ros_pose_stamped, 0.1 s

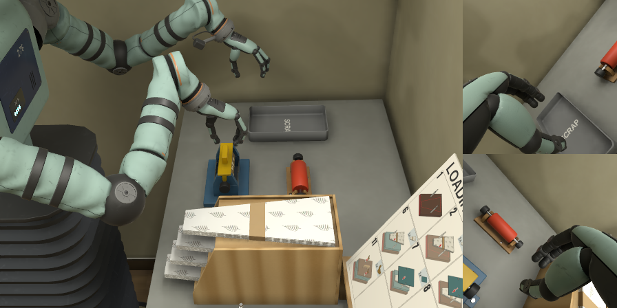R 469 53 216, 0 -1 -100, 100 0 0, 27, tips 13 20 105, 18 59 105, 3 61 105. L 516 337 211, 11 -1 -99, -98 15 -11, 54, tips 13 -6 104, 18 -72 106, 4 -73 105. Base. Camera 566 -916 952, -7 78 -63, 100 4 -6
right_pose: {position: {x: 0.4688, y: 0.0530, z: 0.2155}, orientation: {x: 0.708, y: 0.706, z: -0.003, w: 0.003}}
right_gripper: {position: 0.0274}
right_thumb: {thumb_x: 0.0126, thumb_y: 0.0200, thumb_z: 0.1046}
right_index: {index_x: 0.0177, index_y: 0.0594, index_z: 0.1052}
right_middle: {middle_x: 0.0035, middle_y: 0.0605, middle_z: 0.1053}
left_pose: {position: {x: 0.5164, y: 0.3373, z: 0.2111}, orientation: {x: -0.649, y: 0.759, z: -0.041, w: 0.038}}
left_gripper: {position: 0.0539}
left_thumb: {thumb_x: 0.0128, thumb_y: -0.0062, thumb_z: 0.1041}
left_index: {index_x: 0.0177, index_y: -0.0724, index_z: 0.1056}
left_middle: {middle_x: 0.0035, middle_y: -0.0729, middle_z: 0.1052}
base: {forward: 0.0000, left: 0.0000, turn_left: 0.000}

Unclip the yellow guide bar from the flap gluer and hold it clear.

right_pose: {position: {x: 0.4586, y: 0.0990, z: 0.1948}, orientation: {x: 0.711, y: 0.703, z: -0.001, w: 0.000}}
right_gripper: {position: 0.0302}
right_thumb: {thumb_x: 0.0126, thumb_y: 0.0178, thumb_z: 0.1050}
right_index: {index_x: 0.0177, index_y: 0.0609, index_z: 0.1054}
right_middle: {middle_x: 0.0035, middle_y: 0.0605, middle_z: 0.1054}
left_pose: {position: {x: 0.5163, y: 0.3375, z: 0.2113}, orientation: {x: -0.649, y: 0.759, z: -0.042, w: 0.038}}
left_gripper: {position: 0.0543}
left_thumb: {thumb_x: 0.0129, thumb_y: -0.0055, thumb_z: 0.1041}
left_index: {index_x: 0.0177, index_y: -0.0724, index_z: 0.1057}
left_middle: {middle_x: 0.0035, middle_y: -0.0732, middle_z: 0.1053}
base: {forward: 0.0001, left: 0.0000, turn_left: 0.000}
